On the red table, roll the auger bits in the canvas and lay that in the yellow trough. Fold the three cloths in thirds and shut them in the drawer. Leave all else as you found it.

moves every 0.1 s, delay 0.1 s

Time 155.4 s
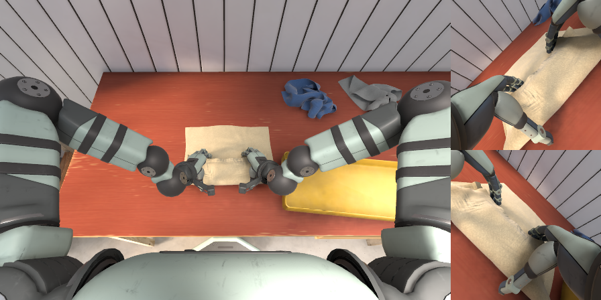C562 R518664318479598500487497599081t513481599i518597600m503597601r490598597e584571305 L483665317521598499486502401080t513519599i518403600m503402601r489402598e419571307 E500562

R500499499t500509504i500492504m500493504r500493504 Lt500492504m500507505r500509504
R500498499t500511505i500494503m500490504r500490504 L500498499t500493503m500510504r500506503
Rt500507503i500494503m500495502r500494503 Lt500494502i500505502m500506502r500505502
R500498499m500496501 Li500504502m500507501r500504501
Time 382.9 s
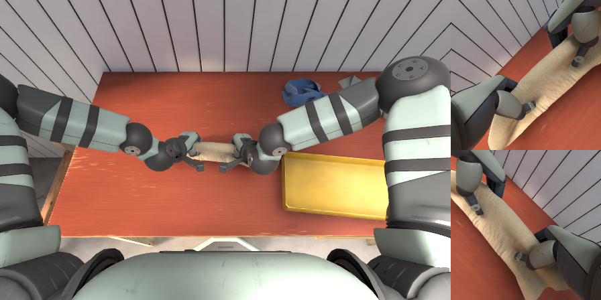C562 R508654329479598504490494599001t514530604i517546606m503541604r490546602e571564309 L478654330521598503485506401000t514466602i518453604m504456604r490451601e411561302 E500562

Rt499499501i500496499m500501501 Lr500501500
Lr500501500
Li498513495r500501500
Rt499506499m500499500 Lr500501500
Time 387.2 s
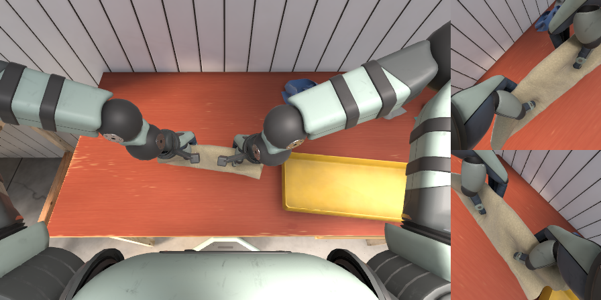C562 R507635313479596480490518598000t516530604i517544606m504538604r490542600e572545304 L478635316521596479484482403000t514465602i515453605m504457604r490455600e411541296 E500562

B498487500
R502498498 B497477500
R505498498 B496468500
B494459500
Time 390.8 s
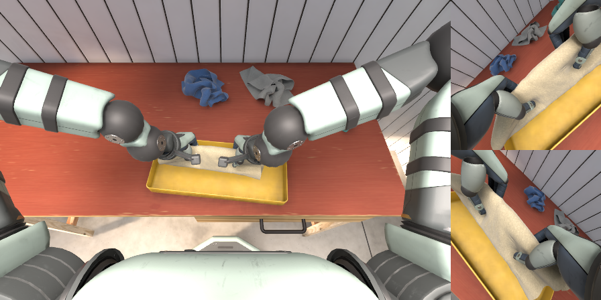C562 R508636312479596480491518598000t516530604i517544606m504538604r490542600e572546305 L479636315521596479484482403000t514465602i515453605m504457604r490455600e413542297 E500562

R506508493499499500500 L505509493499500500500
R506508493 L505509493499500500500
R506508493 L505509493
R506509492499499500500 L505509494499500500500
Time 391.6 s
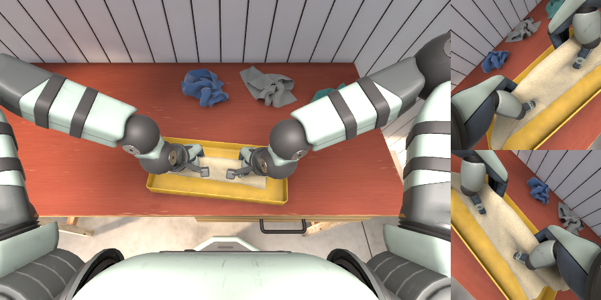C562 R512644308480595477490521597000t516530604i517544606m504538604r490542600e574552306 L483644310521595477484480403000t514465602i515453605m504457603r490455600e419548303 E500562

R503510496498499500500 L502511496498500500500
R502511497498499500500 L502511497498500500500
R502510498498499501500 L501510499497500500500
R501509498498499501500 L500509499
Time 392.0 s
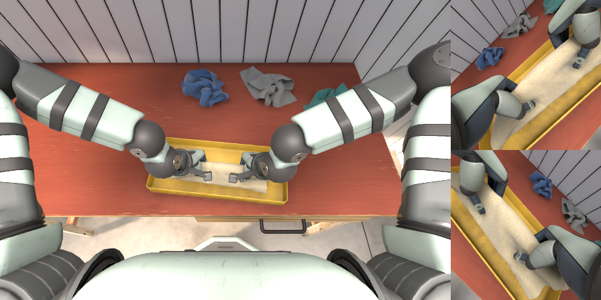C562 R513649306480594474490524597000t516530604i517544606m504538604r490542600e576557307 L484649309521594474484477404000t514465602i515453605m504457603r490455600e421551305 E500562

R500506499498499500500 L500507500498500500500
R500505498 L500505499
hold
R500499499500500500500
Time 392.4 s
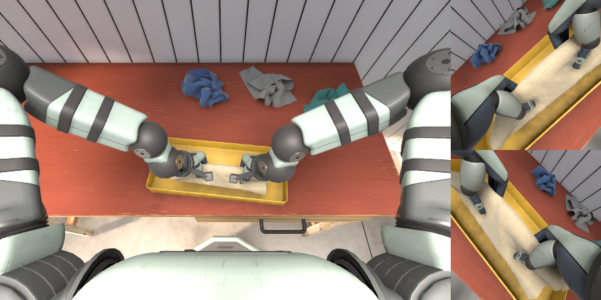C562 R513652306480594472490527596000t516530604i517544606m504538604r490542600e577559307 L484652309521594471484474405000t514465602i515453605m504457603r490455600e420553305 E500562

R500498499
hold
hold
hold
R500499499 L500500500499500500500
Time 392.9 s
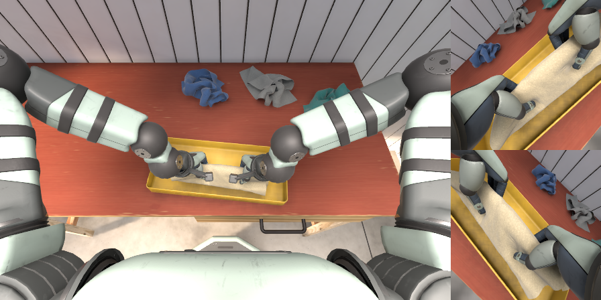C562 R513652306480594472491527596000t516530604i517544606m504538604r490542600e576559307 L484652309521594472484475405000t514465602i515453605m504457603r490455600e420553305 E500562

R500500500 L500501501
R501502500499499501500 L500502501498500500500
R501503501498499501500e509508498 L500504502498500500500
R501504502498499500500e507509499 L500504502498500500500
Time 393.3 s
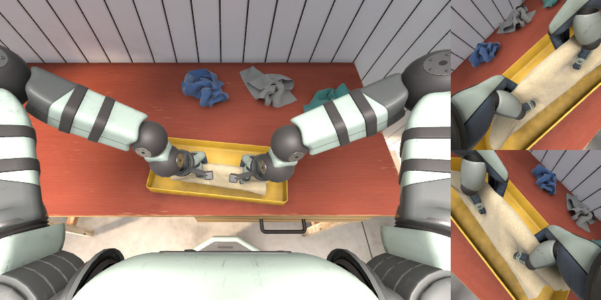C562 R514653307479593470490528595000t516530604i517544606m504538604r490542600e578560307 L484653309521593470484473405000t514465602i515453605m504457603r490455600e420554305 E500562

R501504502498499500500e506508499 L500504503498500500500
R501503502498499501500e504504499 L500504503497500500500
R501503502497499501500e504504499 L500504503497500500500
R501503502497499500500 L500503503497500500500
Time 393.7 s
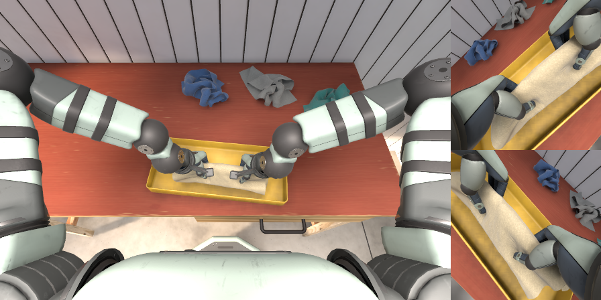C562 R514655308479592467490531594000t516530604i517544606m504538604r490542600e579562306 L484655311521592467484469406000t514465602i515453605m504457603r490455600e420556306 E500562

R500503503497499500500 L500503503497500500500
R500502503497500500500 L500503504497500500500
R500502504497500500500 L500503505497500500500
R500502504497499501500 L500503505497500500500
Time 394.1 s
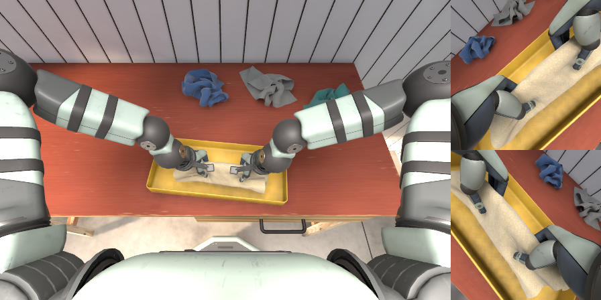C562 R514657310479590463490536593000t516530604i517544606m504538603r490542600e580563307 L484657313521590463484466407000t514465602i515453605m504457603r490455600e420557306 E500562

R500502504498499501500 L500503504496500500500
R500502503498499500500 L500503504496500500500
R500502503497499500500 L500502504497500500500
R500502502 L500502503
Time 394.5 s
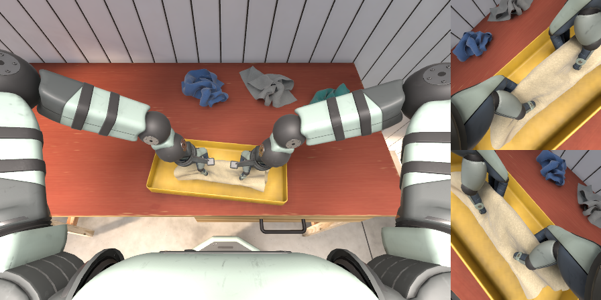C562 R514658312479589459490540591000t516530604i517544606m504537603r490542600e580564307 L484658315521588458485461409000t514465602i515453605m504457603r490456600e420558306 E500562

R500502502499500500500 L500502503499500500500
R500499499 L500499499500500500500
hold
R500499498501499500500
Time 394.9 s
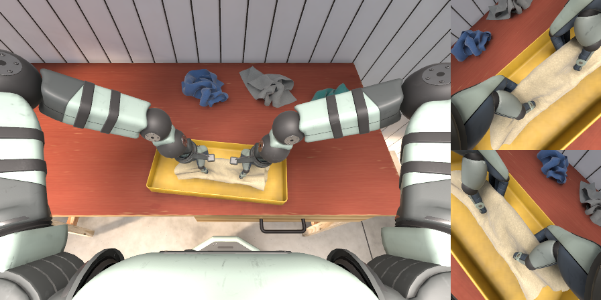C562 R514658313479588457490541591000t516530604i517544606m504537603r490542600e580564307 L484658315521588458484460410000t514465602i515453605m504457603r490456600e421558307 E500562

hold
hold
hold
hold
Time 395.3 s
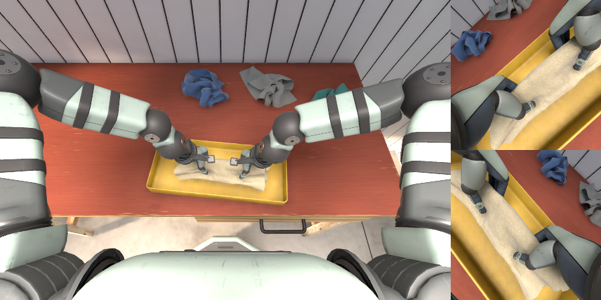C562 R514658312479588458490541591000t516530604i517544606m504537603r490542600e580564307 L484658315521588458485460410000t514465602i515453605m504457603r490456600e421558306 E500562

hold
R500499500
L500500500
R500500501499499501500 L500500501499500500500
R500501502498499501500 L500501502498500500500
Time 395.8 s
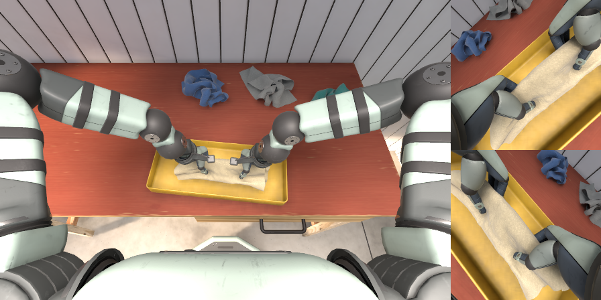C562 R514658313479588457489541590000t516530604i517544606m504537603r490542600e580564307 L484658315521588457485460410000t514465602i515453605m504457603r490456600e421558306 E500562

R500501502498500500500 L500501502498500500500
R500501502 L500502503498500500500
R499501502499500500500 L499502503498500500500
R499502503498499500500 L499502503498500500500
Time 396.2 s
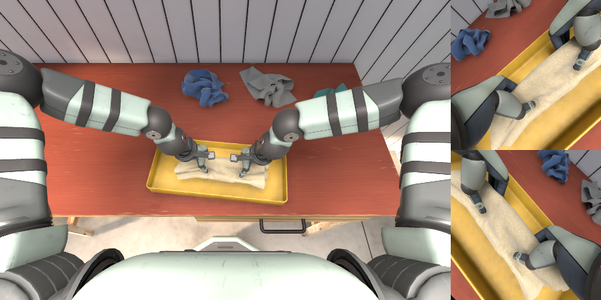C562 R514658314479587455490544589000t516530604i517544606m504537603r490542600e580564307 L484659317521587455485457411000t514465602i515453605m504457603r490457599e421558307 E500562

R499502503 L499502502498500500500
R500502502499500500500 L500503502
R500499498500500500500 L500500498
R500499497
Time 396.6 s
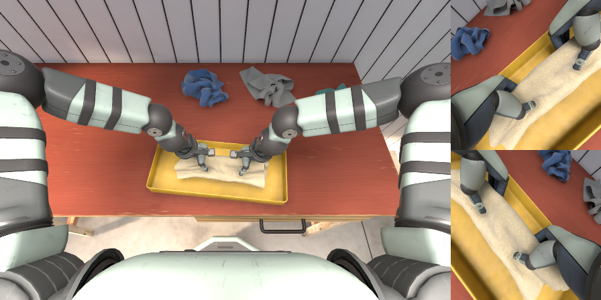C562 R514659315479586453490546588000t516530604i517544606m504537603r490542600e580564307 L484659317521586453485456412000t514465602i515453605m504457603r490456600e421558307 E500562

hold
hold
hold
hold
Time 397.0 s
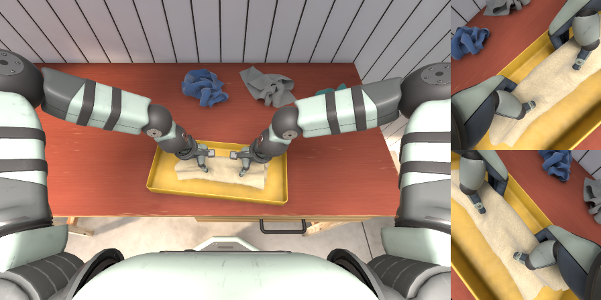C562 R514659314479586453490545588000t516530604i517544606m504537603r490542600e580564307 L484659317521586453485456412000t514465602i515453605m504457603r490455600e421558306 E500562

R500500498t500526488i499483492m500498498r500502501 L500501499t502480490i501515493m500504498r500498501
R499500498500500501500t498509497i500499499m499512503r500512503 Lt500497499i502502499m499491502r499488503
Rt497484502i501523502m499529504r499529503 L500500499t499521503i502481502m499478503r499473503
Rt496470501i501533500m499537502r500532501 Lt499534503i503475502m499468503r499469502
Rt497467501i500530499 Lt500536501i503469500m500475501r500477500
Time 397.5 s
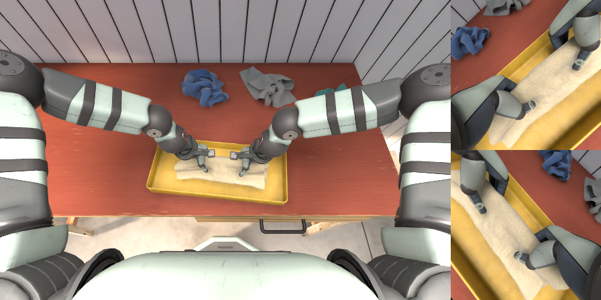C562 R514659314478586453490546588017t514526605i518555607m504555607r489560604e580564307 L484659317521586453485456412017t513474604i516444606m503444606r489439603e421558307 E500562

Rt499480499i500521496m500516498r501512499 Lt500521499i502479498m500483499r500488499
Rt500493499i500509498r500506499 Lt500507499i501491499m500493499
Ri500502499r500506499 Li500499500r500494499
Ri500498501m500501500 L500500499499500500500t500499500i500503500
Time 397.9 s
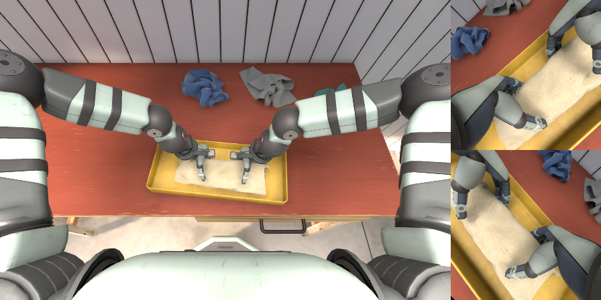C562 R514659314478586453490545589067t512500605i518581605m503578605r490576602e580564307 L484659317521586454485456412067t513500604i518419605m503422605r489424603e421558307 E500562

Ri500497501r500505500 Lr500495499
R501499499r500505500 L500499499r500495499
Ri500497500
R500499498i500497500r499505500 L500499499
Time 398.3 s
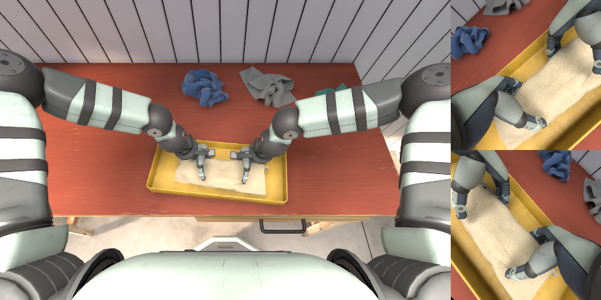C562 R514658314479586454490545589066t512500604i518580605m503578605r490578602e580564307 L484659317521586453485455412065t513499604i518422605m503422605r490421602e421558307 E500562

L500499499
R500499499 L500498499r499498500
R500499499 Lr499499501
Lr500501501
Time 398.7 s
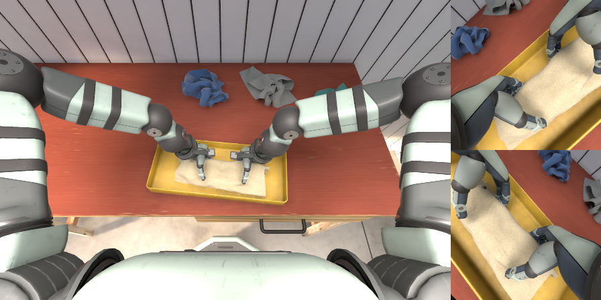C562 R514658314479586454490545589066t512500604i518578605m503578605r490580602e580564307 L484658317521586453485455412064t513499604i518422605m503422605r489419601e421558307 E500562

R500498498r499502499 L500499499r500503501
L500498498
Rr500499500 Lr500502500
R500498499r501497500
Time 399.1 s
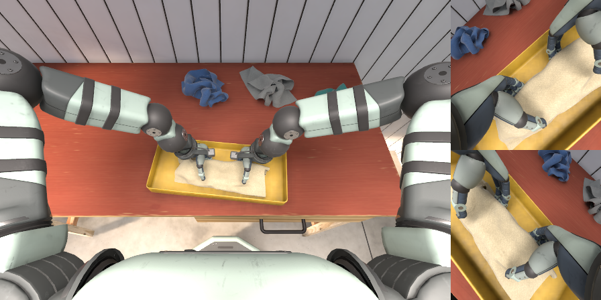C562 R514658314479586453490545588066t512500604i518578605m503578605r489582602e580564306 L484658317521586453485455412064t513499604i518422605m503422605r489421602e421557306 E500562

Ri500498501r501497501 L500499499
R500498498 L500498499
hold
Ri500498500
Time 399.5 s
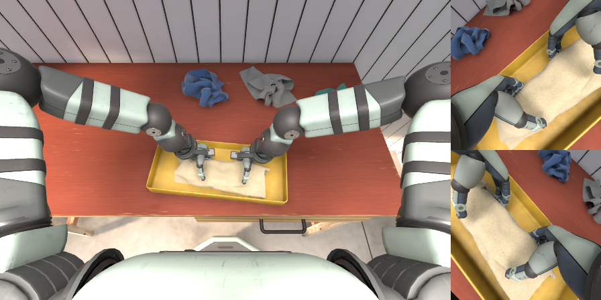C562 R514657314478586453490546588065t512500604i518578606m503578605r490579602e580563306 L484657317521586453485455412064t513499604i518422605m503422605r489422602e421557306 E500562

R500499499
hold
hold
R500494502t500497500i500502500m500503500r500503500 L500494502t500502500i500498500m500497500r500498500
R500487505t500495500i500505500m500505500r500505500 L500488505t500505500i500495500m500495500r500495500
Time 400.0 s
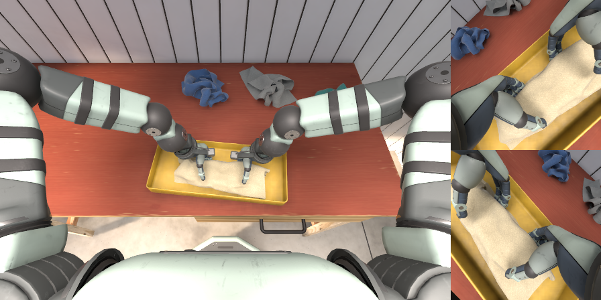C562 R514656314478586453490546588066t512500604i518578606m503579605r490579603e580563306 L484657317521586453485455412065t513500604i518422605m503422605r489421602e421556306 E500562

R501480508i500506500 L499482507
R503476508i500504500 L497478507
R506473507500499500500i500501500 L495475506501501500500
R508473505501496500500 L494475505501502500500
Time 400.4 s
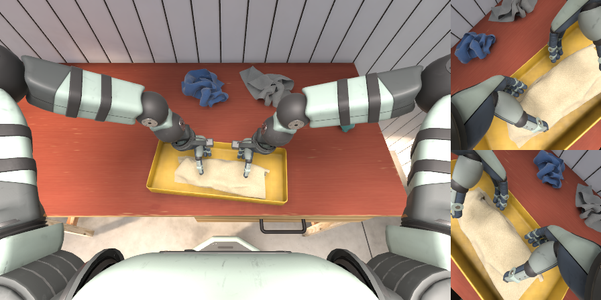C562 R515647318479586453489545588076t512495604i518584606m503583605r490583603e582556304 L483648320521586453484456412074t513504604i518417605m503417605r489417602e419550304 E500562

R510478503503491501500 L491478504502506499500
R511483502505486502500 L489481503504511499500
R511488502506484503500 L488486503506514498500
R511491501506483503500e520501489 L489490502506515498500
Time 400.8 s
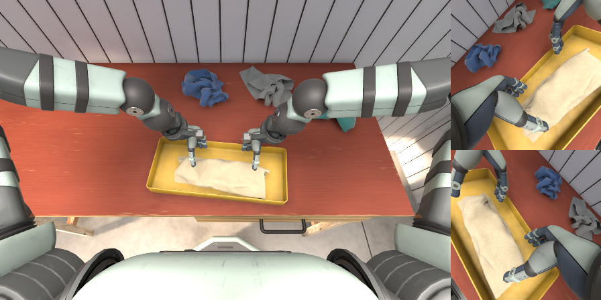C562 R519640319484588455473539588075t512495604i518583606m503583605r490583602e589551300 L479641322516588455472461413074t513504604i518417605m503417605r489417602e414545299 E500562

R511493500506483502500e518503490 L488492502506515498500
R511493500506483502500 L488492502506515498500
R511492500506483503500 L488492501507515498500
R511492500506483503500 L488492501507516498500
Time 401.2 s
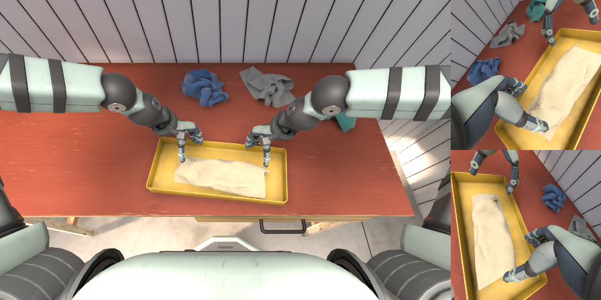C562 R524637320491591460450531581075t512495604i518583606m503583605r490583602e596552295 L474638324510591461452470418074t513504604i518417605m503417605r489417602e407544295 E500562

R511492500506483503500 L488492501506516498500
R511492500507483503500 L488491502506515498500e486503490
R511492501507483503500 L488492502506515498500
R511492500506483502500 L488492501506515498500
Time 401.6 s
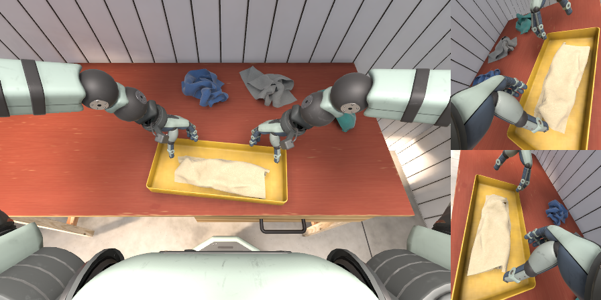C562 R529634321496594468431521569075t512495604i518583606m503583605r490583602e602552290 L468634325504594467434478428074t513504604i518417605m503417605r489417602e401545290 E500562

R512492500506483502500 L488492501506516498500
R511493500506483503500 L488492501506515498500
R511493500505485503500 L489492502506514498500
R510494499505486502500 L490493501505513498500
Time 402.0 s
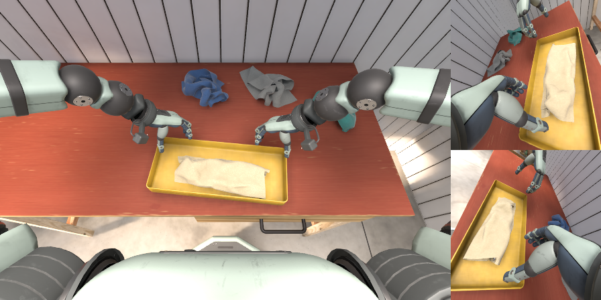C562 R534631321499597475416513552075t512495604i518583606m503583605r490583602e606552286 L463631326501597475419486443074t513504604i518417605m503417605r489417602e397544286 E500562

R507495499504489501500 L492495501504510498500
R505496500503492501500 L494497500503507499500
L497498499
hold
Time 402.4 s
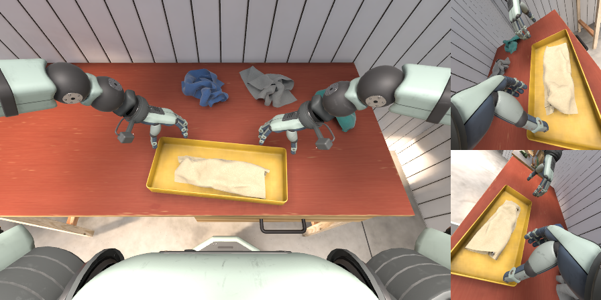C562 R536630322500598479410509542075t512495604i518583606m503583605r490583602e608551284 L461630327500598479413490452074t513504604i518417605m503417605r489417602e395544284 E500562

R500500498500500500500
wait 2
R500499499
R499501499500499500500t500504500i500498500m500496500r500498500 L500501499501502500500t500496500i500505500m500503500r500503500
R498505498501496501500t500507500i500494500m500493500r500494500 L501505498501506499500t500493500i500508500m500507500r500507500
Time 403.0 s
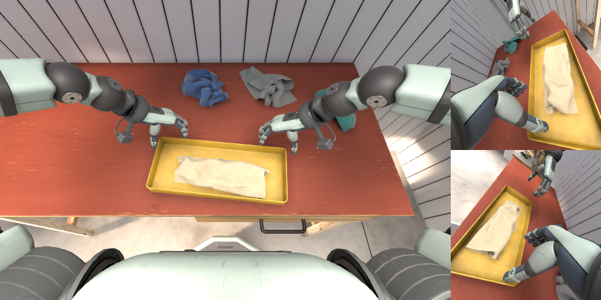C562 R536630322500598479409509541074t512496605i518583606m503582605r490583602e608551284 L461630327500598480413490452073t513504604i518418605m503418605r489417602e395544285 E500562

R496510497501494501500t500510500i500491500m500490500r500491500 L501510497501510498500t500490500i500506500m500510500r500510500
R495513497502492502500t500506500i500490500m500495500r500490500 L502513496501513498500t500495500i500506500m500505500r500505500
R494515497502490502500t500504500i500497500m500495500r500496500 L502515495502515497500t500495500i500505500m500505500r500505500
R494516496502489502500t500504500i500497500m500496500r500496500 L502516495502516497500t500496500m500501499r500504500
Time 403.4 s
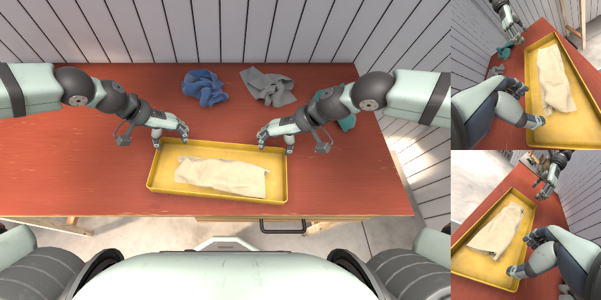C562 R534635321500598481405506531056t513504605i518572606m503574605r490573602e606554287 L462635326499598482405493468056t513495605i518427605m503426605r489426602e397547287 E500562

R493516496502489502500t500505500i500499500m500498500 L502516495502516497500t501482499i500510500m500506499r500503500
R493516496502490502500t501518498i500491499m500496499 L502516495502516497500t500499500i500501500m500502500
R494516496502490502500t500501500i500499500m500499500e493512510 L502515494502515497500t500491499i500505500m500504500
R495515496502491502500 L501514495502514498500t499507500i500496500m500499500
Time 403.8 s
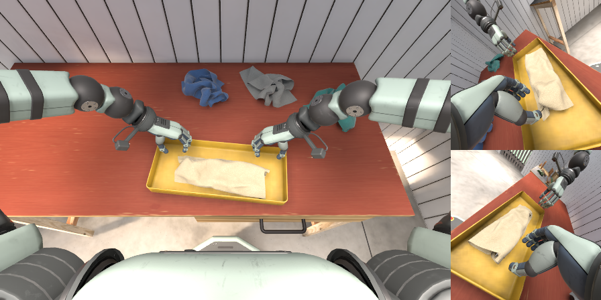C562 R531642320500599484401503517040t513516604i518567605m503570605r490571602e603557290 L463642324500599484401498490044t513487604i518432605m503430605r489429602e400550292 E500562

R496512497502492502500i500503500 L501512496502512498500m500499500
R497508497501494501500 L502509497501509498500i500497500
R498505497501496500500 L501505497501506499500
hold
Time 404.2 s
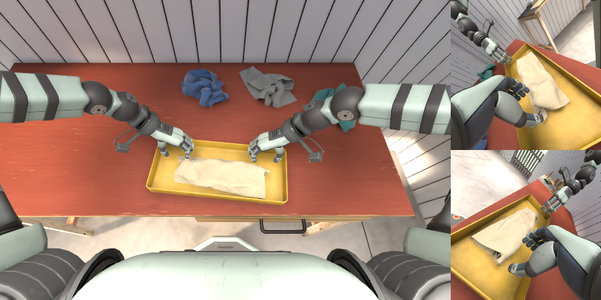C562 R530646319500599486400501507049t512508605i518570605m503571605r490571602e601560293 L463646323500599486400501504050t512492604i518430605m503429605r489429602e402552294 E500562

R500500499500500500500
R500499499
hold
Li500499500
Lt500504501i500494501m500497501r500499500
Lt500511501i500488501m500491501r500494501
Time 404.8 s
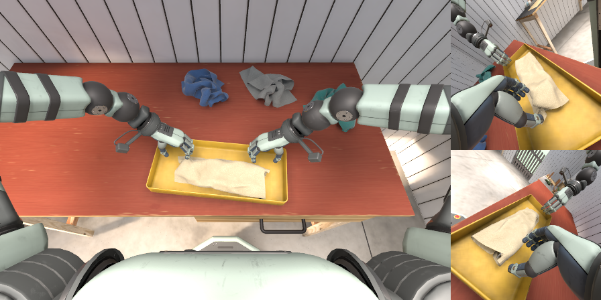C562 R530646319500599486400501507050t512508605i518570605m503571605r490571602e601560293 L463646323500599486400500504050t512492604i518429605m503429605r489428602e402552294 E500562

Lt500516499i500487500m500485500r500490500
Lt501514498i500488498m500485500r500487500
Lm500489499r500487499
hold
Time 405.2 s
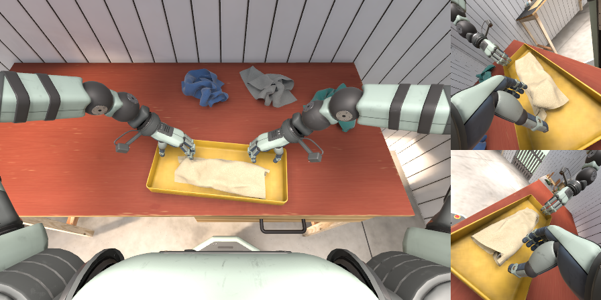C562 R530646319500599486400501507050t512508605i518570605m503571605r490571602e601560293 L463646323500599486400500504080t513508604i518414605m503414606r489417603e402552294 E500562

hold
hold
Rt500499500i500501500
Rt500495501i500506501m500503501r500501500
Rt500489501i500511501m500509501r500506500
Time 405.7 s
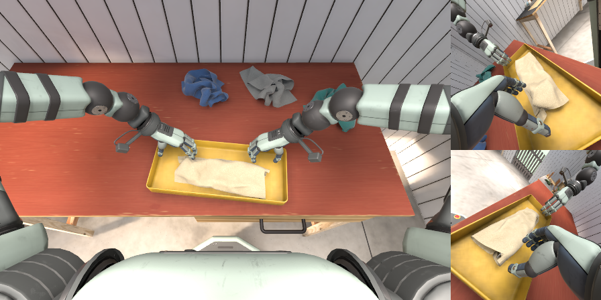C562 R530646319500599486400501507052t512507605i518572606m503571605r490571602e601560293 L463646323500599486400500504080t513510603i518411604m503410605r489410602e402552294 E500562

Rt500485499i500516499m500515500r500513500
Rt500486497m500516499r500516500
Rt500491498i500507498r500512499
Rr500507499
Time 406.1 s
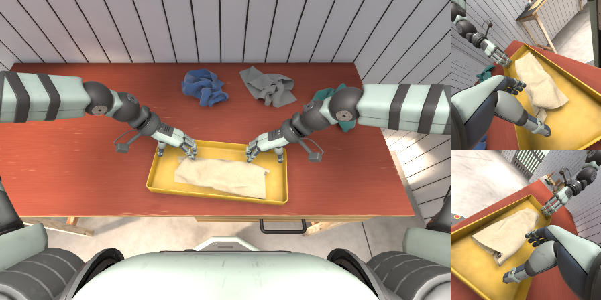C562 R530646319500599486400501507081t512490603i518588605m503589605r490588602e601560293 L463646323500599486400500504080t513510603i518411604m503410605r489410602e402552294 E500562

hold
hold
R500501497502500502500t500503501i500497500m500496500r500496500 L501500500501500499500t500497501i500507501m500504500r500504500
R500502494505499504500t500507501i500494500m500492500r500492500 L501502501503499498500t500494501i500510501m500507500r500507500
R501503491507499506500t500510501i500492500m500490500r500489500 L501503501505499498500t500491501i500512501m500510500r500510500
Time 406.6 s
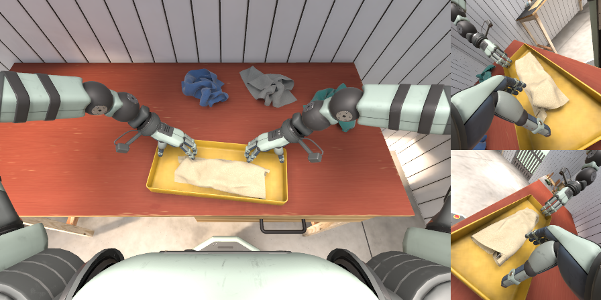C562 R530646318499599488400499507081t512490604i518584606m503588605r490587602e603561291 L463646323501599487400501504080t513509604i518415605m503412605r489413602e402552294 E500562

R501504490509499507500t500511500i500493499m500489500r500489500 L501504501506498498500t499489500i500511500m500511500r500511500
R501505489510499508500t500511500i500492499m500489500r500489500 L501504502506498497500t499489500i500511500m500511500r500511500
R501505489510498508500t500511500i500491500m500489500r500489500 L502504502506499497500t500489500i500511500m500511500r500511500
R500505489510498508500t500511500i500490500m500489500r500489500 L501505502506499497500t500489500i500505500m500511500r500511500
